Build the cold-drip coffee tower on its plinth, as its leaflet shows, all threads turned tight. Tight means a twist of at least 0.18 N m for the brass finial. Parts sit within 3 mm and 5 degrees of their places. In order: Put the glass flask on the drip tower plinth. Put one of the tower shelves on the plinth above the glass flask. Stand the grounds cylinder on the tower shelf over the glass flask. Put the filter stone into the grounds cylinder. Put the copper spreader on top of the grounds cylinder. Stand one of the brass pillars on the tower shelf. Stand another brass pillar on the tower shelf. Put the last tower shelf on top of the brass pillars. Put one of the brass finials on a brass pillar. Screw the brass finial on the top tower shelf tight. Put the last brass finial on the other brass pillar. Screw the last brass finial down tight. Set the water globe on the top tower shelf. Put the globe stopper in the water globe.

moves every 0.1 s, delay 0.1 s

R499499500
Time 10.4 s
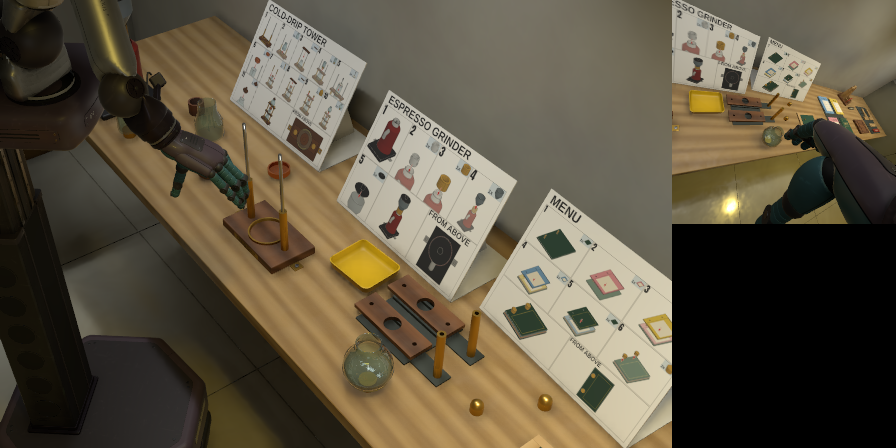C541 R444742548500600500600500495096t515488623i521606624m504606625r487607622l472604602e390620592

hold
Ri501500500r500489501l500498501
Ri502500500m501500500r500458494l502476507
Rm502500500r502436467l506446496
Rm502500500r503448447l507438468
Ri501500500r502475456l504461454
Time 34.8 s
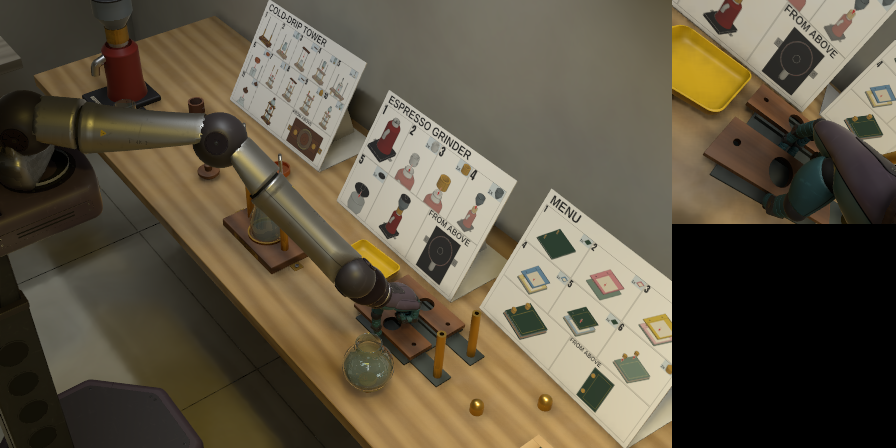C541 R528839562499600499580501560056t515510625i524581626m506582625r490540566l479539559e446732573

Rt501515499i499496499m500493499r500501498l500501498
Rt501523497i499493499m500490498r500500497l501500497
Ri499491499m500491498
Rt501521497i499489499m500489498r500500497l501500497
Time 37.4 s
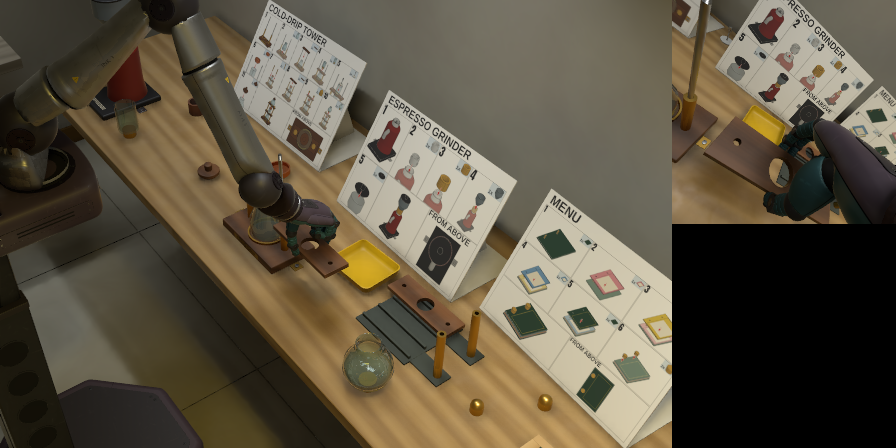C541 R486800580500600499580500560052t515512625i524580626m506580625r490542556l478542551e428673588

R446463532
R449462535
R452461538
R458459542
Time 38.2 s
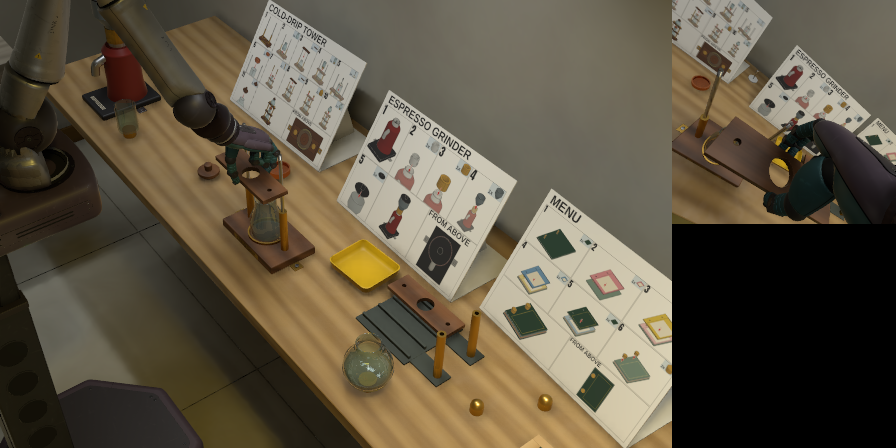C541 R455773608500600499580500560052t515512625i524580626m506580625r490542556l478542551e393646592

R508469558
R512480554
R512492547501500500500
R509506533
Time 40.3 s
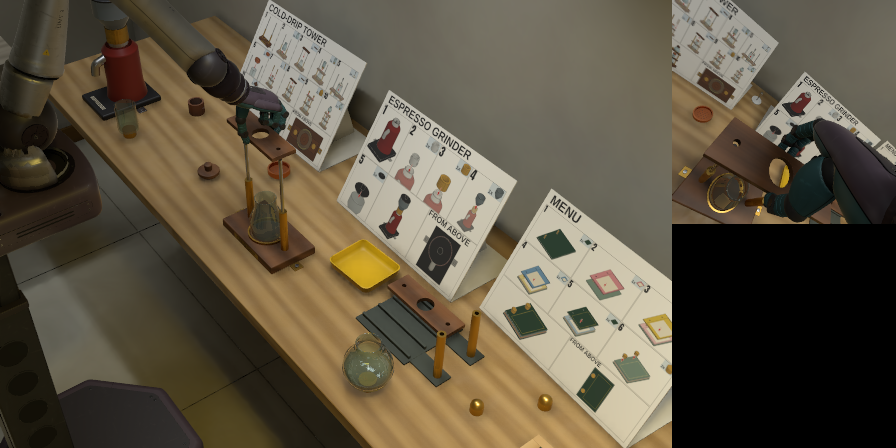C541 R458770634501600500581500559052t515512624i524580626m506580625r490543555l478542551e389647599

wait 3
R500500499
R500500498
hold
R500500498
hold
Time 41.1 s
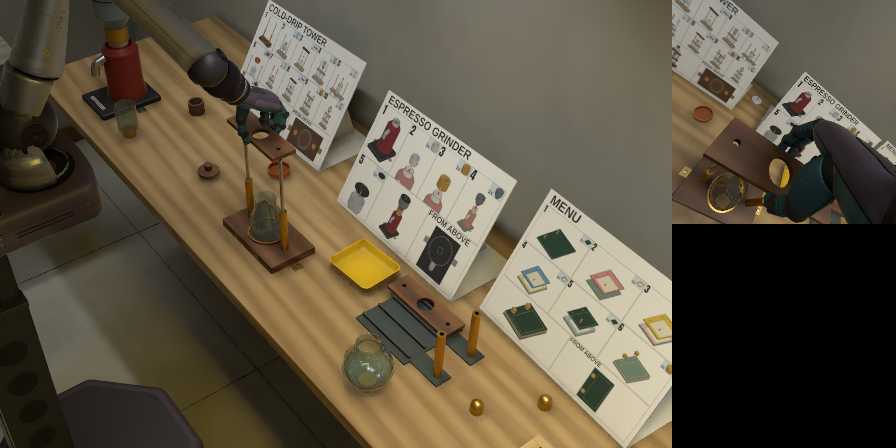C541 R459770633500600500581500559052t515512624i524580626m506580625r490543555l478542551e390647599

hold
hold
R500499499501499500500
R500499499502498500500
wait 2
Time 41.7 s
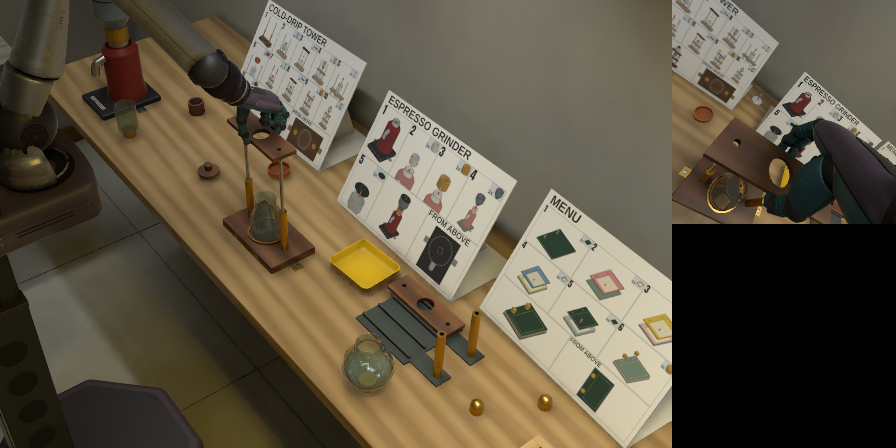C541 R459770633500600500580500560052t515512624i524580626m506580625r490543555l478542551e390647599

hold
hold
R499502499
R500505499
R500508499501500501500
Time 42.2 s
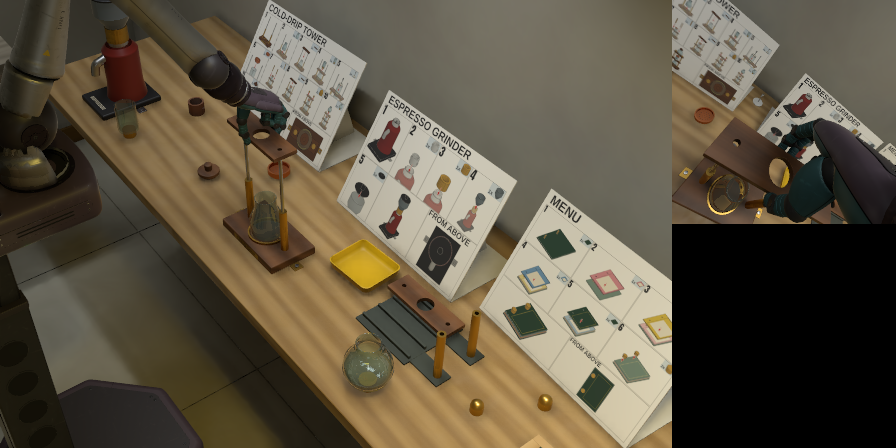C541 R459770633500600501580499560052t515512624i524580626m506580625r490543555l478542551e390647599

R500509499
R499510499t503522497
R499511499
R499508499
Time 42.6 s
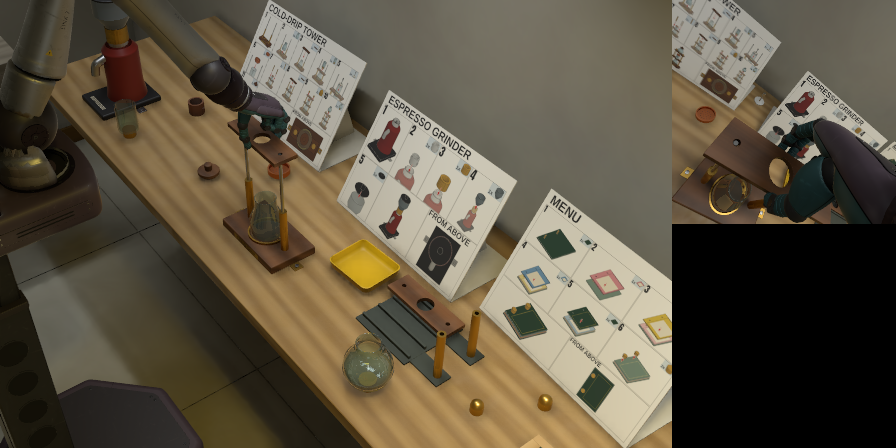C541 R459773633499600502580499560052t515512624i524580626m506580625r490543555l478542551e392648601

hold
hold
hold
R499509499
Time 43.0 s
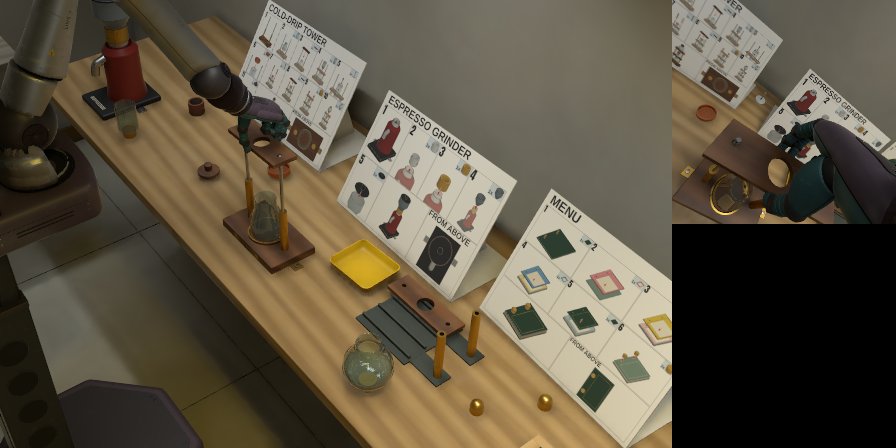C541 R459776633499600502580499560052t516512624i524580626m506579625r490543555l478542551e393650603

R500519498501501501500t500522497m500490498
R500527498
R500529499
R500529499
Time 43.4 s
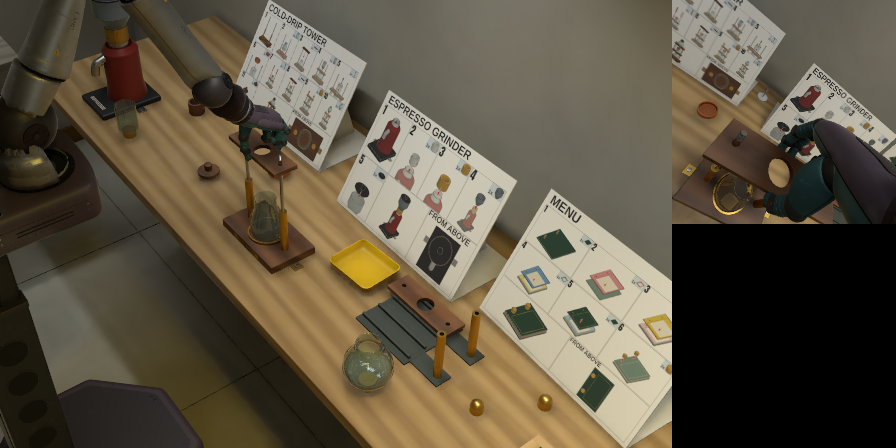C541 R459782633498600503580500560053t516512624i524580626m506580625r490543555l478542551e397653607

R499529499
R499529498
R499529499
R499529499
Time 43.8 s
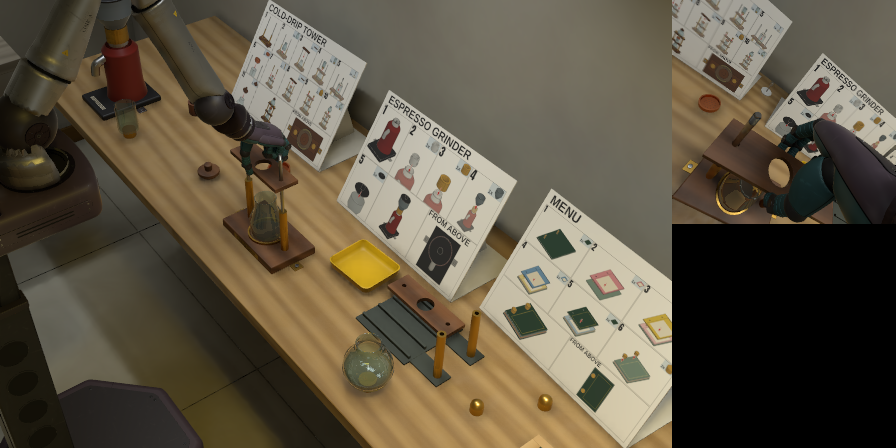C541 R459792633498600503580500560053t515512624i524580626m506580625r490543555l478542551e402660615

R500530499
R500530499
R499529499
R499527499
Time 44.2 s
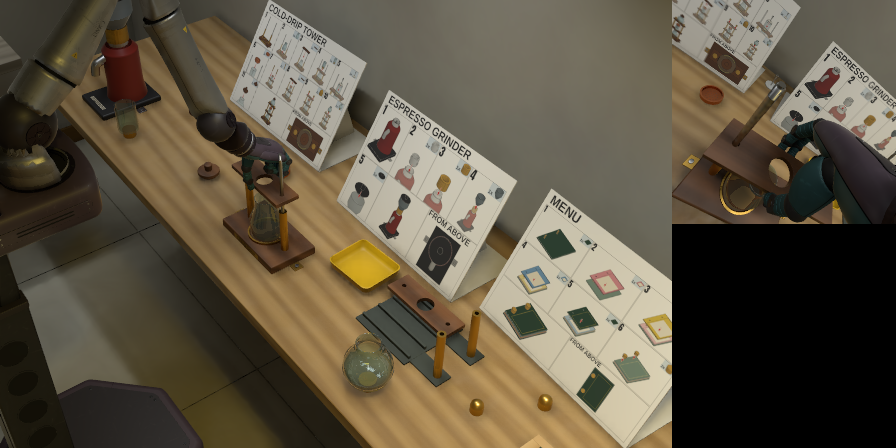C541 R459802633498600503580500560052t515512624i524580626m506580625r490543555l478542551e407668622

R499523499
R500516499
hold
hold
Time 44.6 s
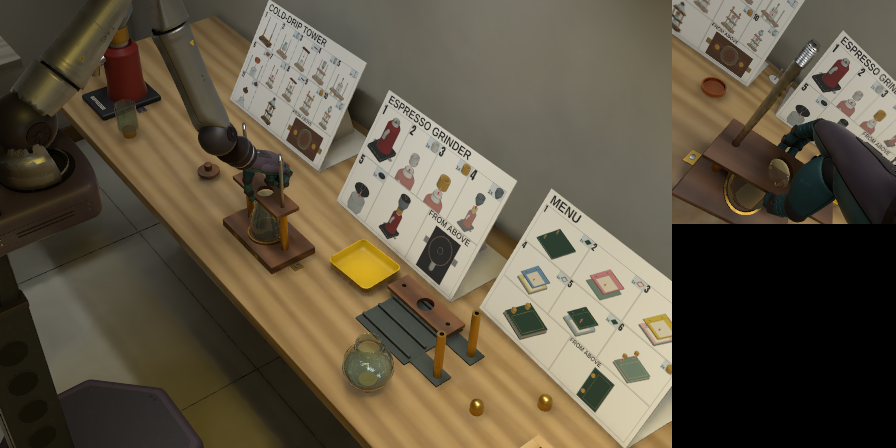C541 R459809633498600503580500560052t515512624i524580626m506580625r490543555l478542551e411676627

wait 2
Rt501511499i499495499m500495499
R499499499t500501500i500500501m500499500
Rt500498500i500502500m500502500
Rt500496500i500504500m500504500
Rt500495500i500506499m500506500r500499502l500499501
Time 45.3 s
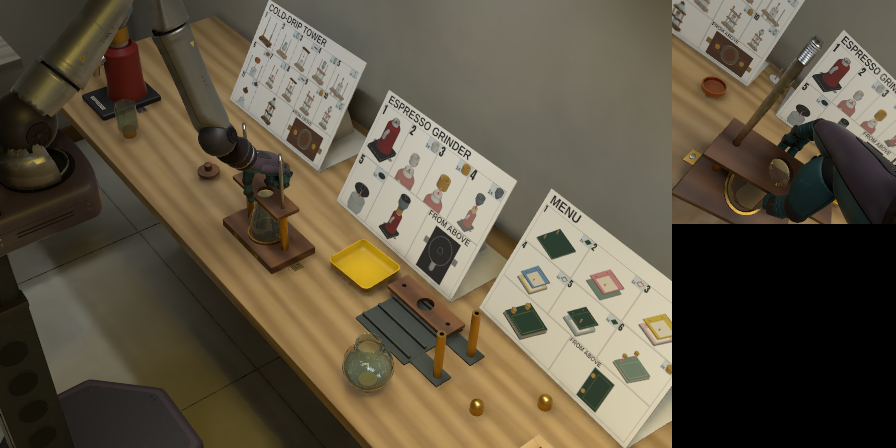C541 R459809633498600503580500560056t515510624i524581626m506581625r490543555l478542551e411676627

Rr500498506l501497503
Rt500499500r500499504l501498505
Ri499500500r500497504
R500493499t500490500i499511500m500511500r500499505l500500502
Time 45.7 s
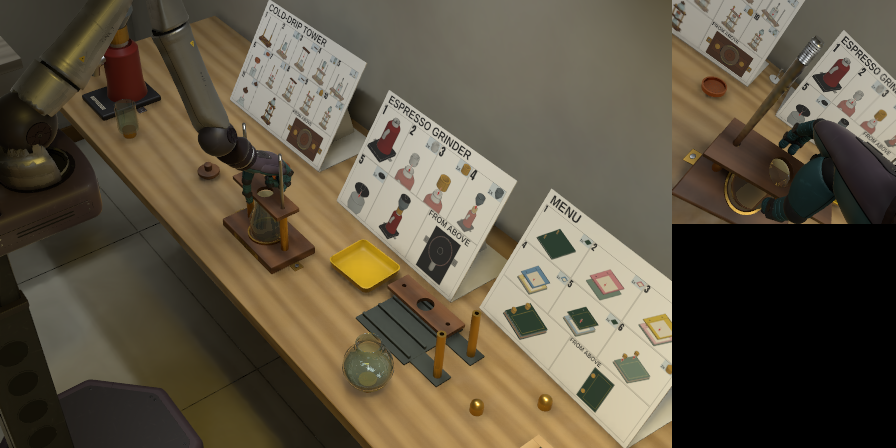C541 R459809633498600503580500560065t515506624i524587625m506587625r490541560l479539554e411676627

R499481499l500501503e491484493
R498468500e484472486
R496459502500499500500i500502500r500500502l500500503e478464480
R492454507
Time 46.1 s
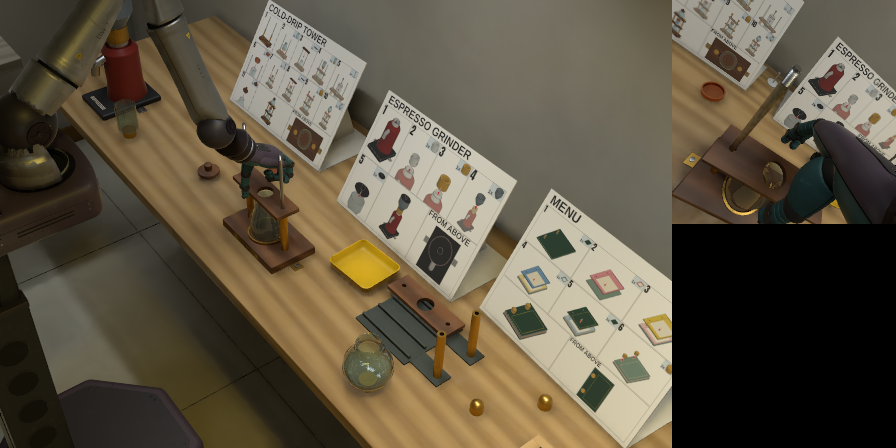C541 R459803634499600503580499560086t515496624i523597625m506597625r490540565l478540558e408672625

R486451514500497500500r500500501
R477454523500496500500
R469459532500495500500
R464469537500495500500
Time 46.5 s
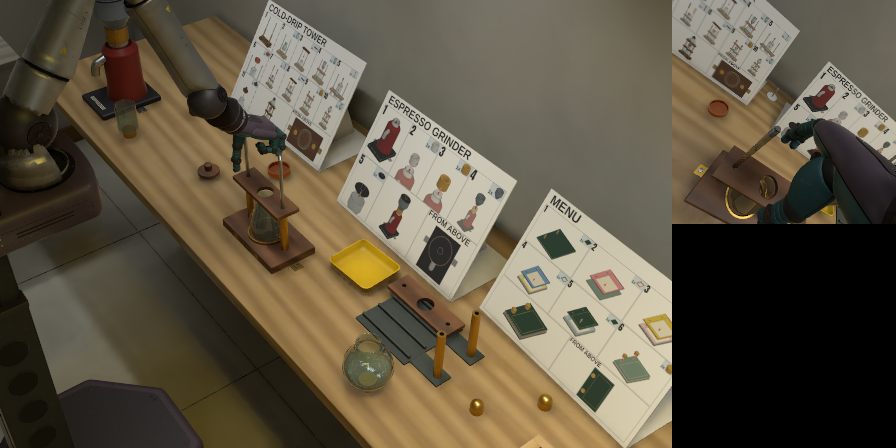C541 R454788639499600503578499562086t515496624i523597626m506597625r490540566l478539559e398659617

R463479539500494500500
R463488539499494500500
R461494541500494500500
R456498546500493500500
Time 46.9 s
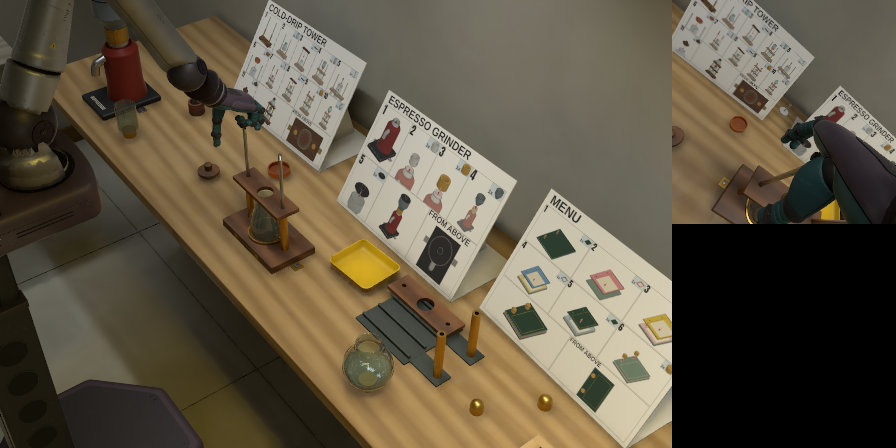C541 R442780651499600502575499567086t515496624i523597626m506597625r490540565l478539559e386652615

R453504549500493499500
R452505550500493499500e461508531
R452507549500493499500e461511531
R453509549500493500500e462513529
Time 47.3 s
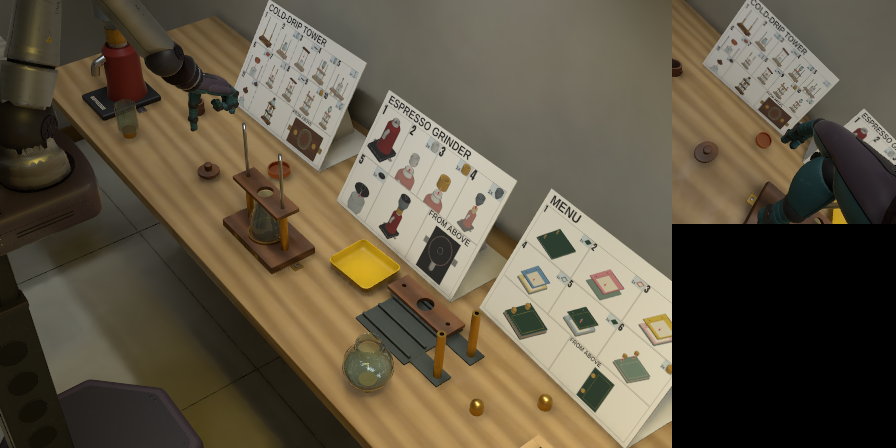C541 R426782668499600502569499573086t515496624i523597626m506597625r490540566l478539559e375653622

R453510549500492500500
R453510550500492500500
R452510549500493500500
R452510550500493500500
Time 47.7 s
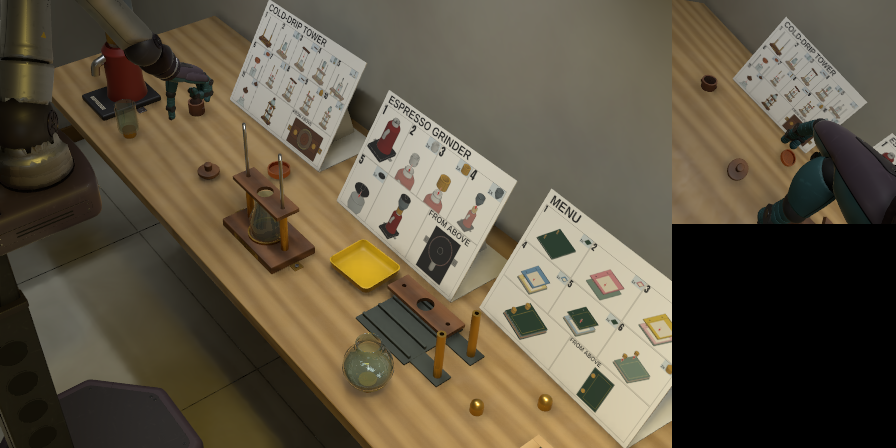C541 R410785684499600501562499578086t515496624i523597626m506597625r490540566l478539559e363657631

R452510549500493500500
R452511550500492499500
R452511549500493499500
R452512549500493500500
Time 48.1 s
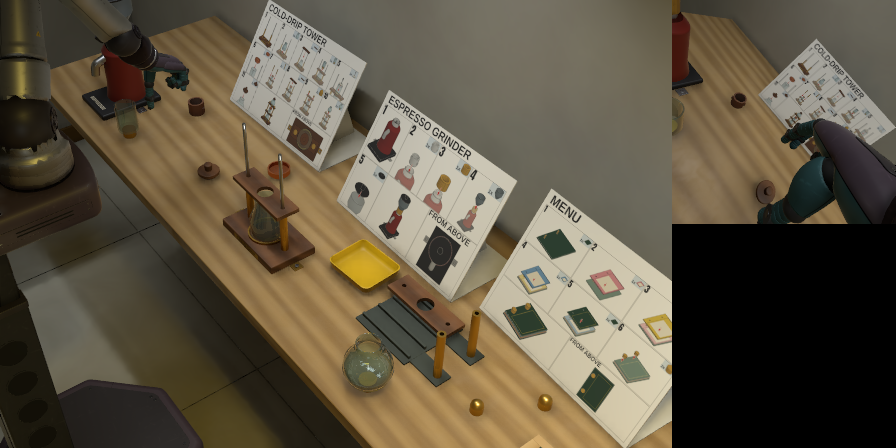C541 R396788699499600501556500583086t515496624i523597626m506597625r490540566l478539559e352663637

R453513549500493500500
R454516549500493500500
R454518548500492500500
R454523547500493500500
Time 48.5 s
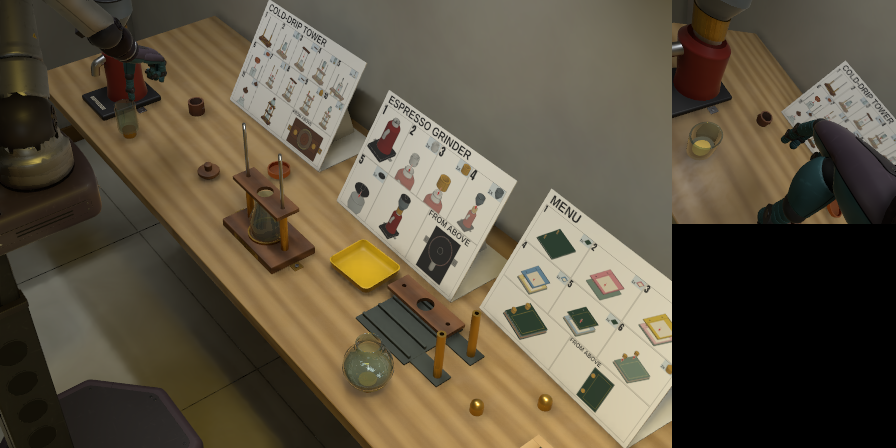C541 R378794718500600500549500587086t515496624i523597626m506597625r490540566l478539559e343671643

R456527545500493500500
R461533540500494500500
R468537533501495500500
R477537523
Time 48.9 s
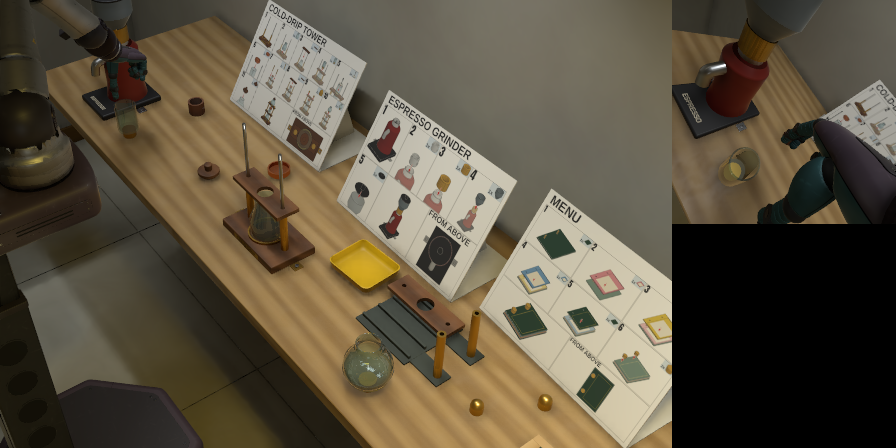C541 R364803732500600499542501591086t515496624i523597626m506597625r490540566l478539559e338683650

R486533513501498500500
R493524506
R498513501
hold
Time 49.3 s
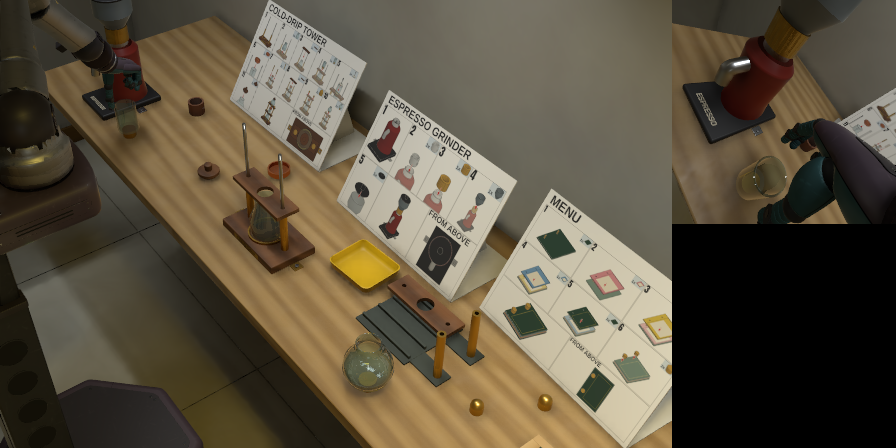C541 R359814737500600499539501592086t515496624i523597626m506597625r490540566l478539559e335695655

hold
hold
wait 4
R501508498t500506500i500496500m500495500
R501518498
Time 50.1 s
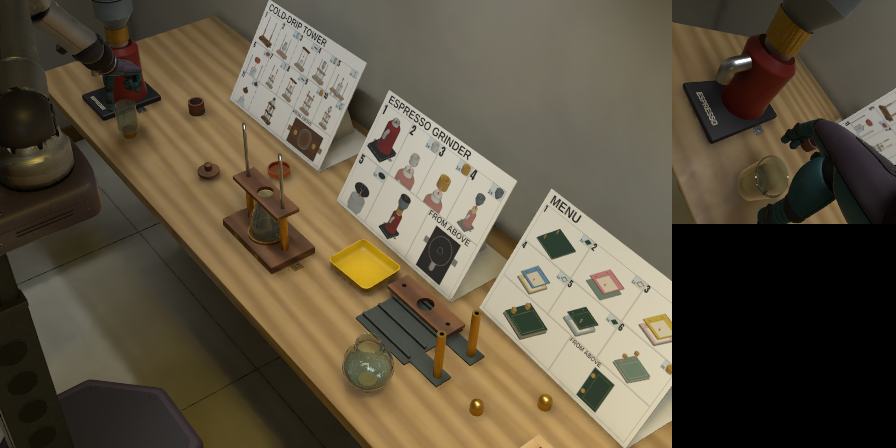C541 R359815737500600500539500592086t515496624i523597626m506597625r490540566l478539559e334696655

R501524498i500496500m500495500
R501522498t500505500i500496500m500495500
R500513498t500505500m500495500
R500506498t500505500i500496500m500495500
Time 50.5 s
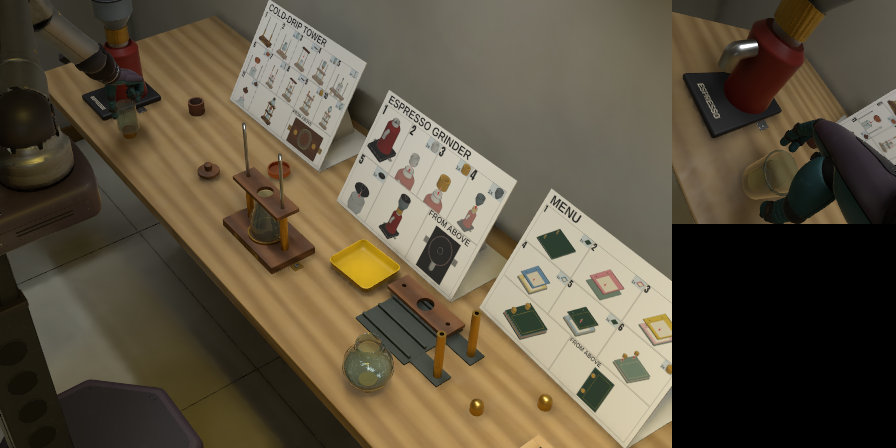C541 R359822737500600500539500592072t515503624i523591626m506591625r490540566l478539559e334701657

Rt500505500i500496500m500495500
Rt500505500i500496500m501495500
Rt500505500i500496500m501495500
Rt500504500i500496500m500495500
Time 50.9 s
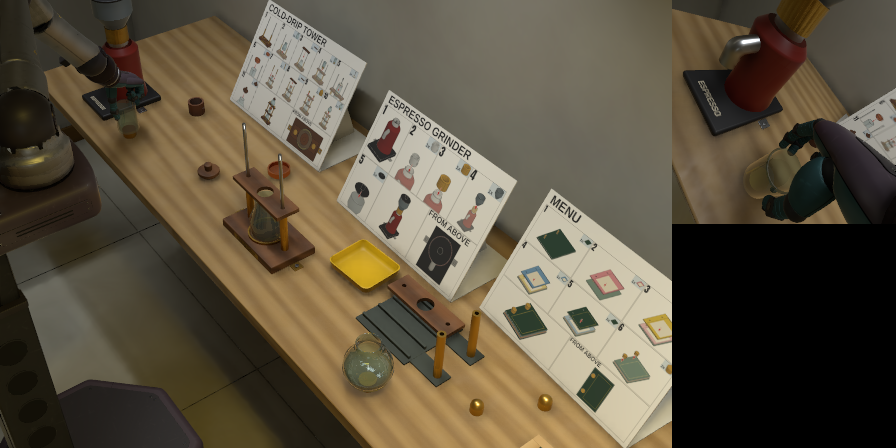C541 R359823737500600500539500592061t515509624i523587626m506584625r490540566l478539559e333703657

Rt500504500i500496500m500495500
Rt500504500i500496500m500495500
Rt500504500i500496500m500495500
Rt500499500i500496500m499500500
Ri500495500m500501500
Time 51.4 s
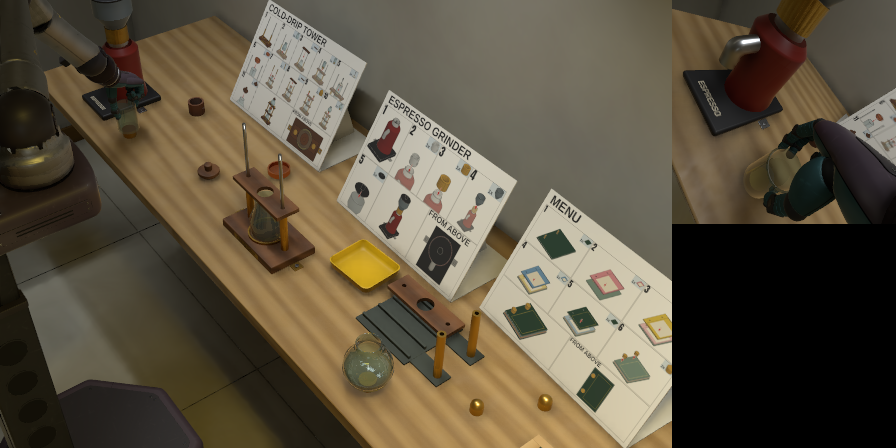C541 R359823737500600500539500592052t515512624i523581626m506579626r490540566l478539559e333703657

Ri500495500
Rt500501500i500499500m500499500
Rt500509499i500498499m500496499r500500499
Rt501516498i500495499m500493498r500500497l501500498
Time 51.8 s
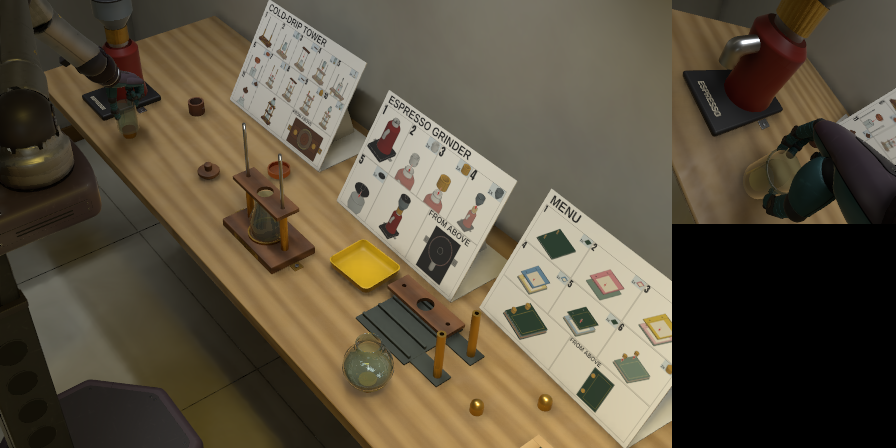C541 R359823737500600500539500592053t515511624i523578626m506579626r490540566l478539559e333703657

Rt501519498i499492499m500492498
R500493499i499491499m500492498r500500497l501501497
R500484498t501518498i499490499m500490498r500500497
R506473494r500500497l500500498
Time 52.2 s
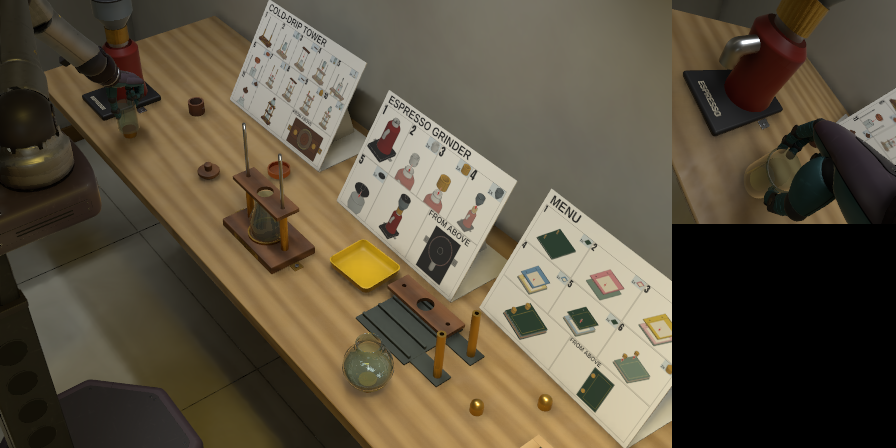C541 R359823737500600500539500592049t515514624i524578625m506578625r490540563l479540556e333703657

R516466486500502500500r500500497l500500498
R529464477500503500500
R541468468500505500500r500501497l500501498
R548474462500506500500
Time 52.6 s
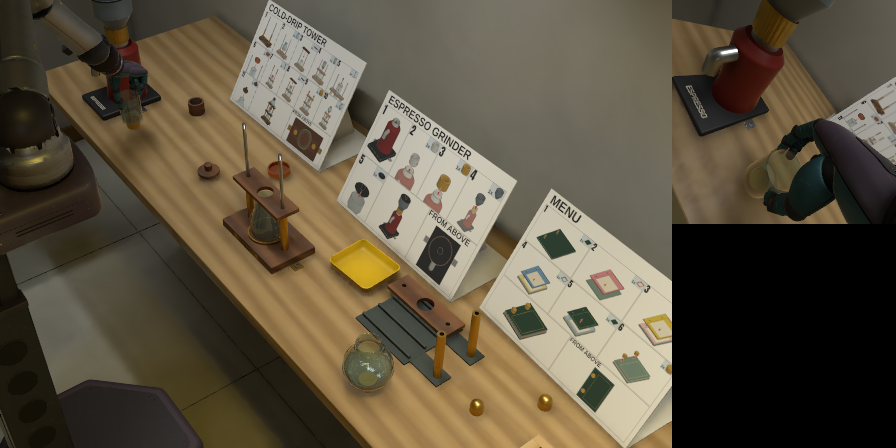C541 R365812733500600500541500591049t515513624i524578625m506578625r490540559l479540554e336693655

R553479459500507500500
R554483458500507500500m500491498r499501498l500501498
R555485458500507500500
R555486457500507500500e530480492
